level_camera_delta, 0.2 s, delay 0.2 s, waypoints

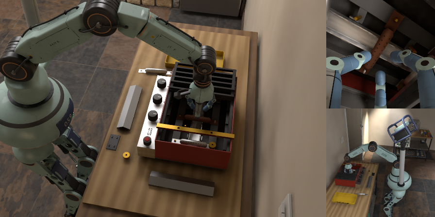R 134 1003 811, 0 100 0, 20 0 98, 36, tips 0 -26 147, 22 13 147, -23 13 147. Base. Camera 1954, 0 77 63, 100 0 0

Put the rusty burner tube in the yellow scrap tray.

R499502500i500500500m500500500 B500500500
